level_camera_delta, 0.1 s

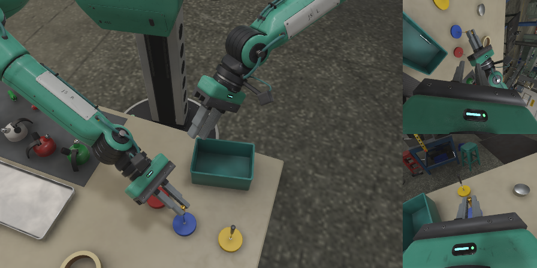R -47 681 283, 72 49 -49, -57 0 -82, 10. L -7 565 408, -47 73 -49, -64 -67 -38, 26. Camera 791, 0 81 58, 100 0 0

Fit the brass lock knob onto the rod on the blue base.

R500505501501500500499 L500500500
